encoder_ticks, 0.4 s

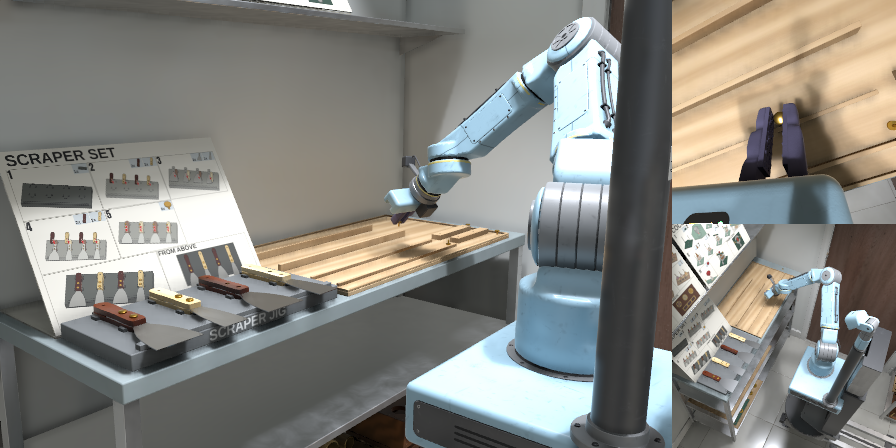R joints 73 52 50 107 -127 16 -101, 579 -343 81, 69 -15 -71, -22 -98 0, 10. Torso joints 522. Base. Camera -248 843 363, 64 -74 -20, -76 -65 0
2875,2636,2616,3267,600,2225,895,10,522,0,0,2048

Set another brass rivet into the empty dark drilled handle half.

2873,2649,2734,3417,444,2415,980,0,522,0,0,2048
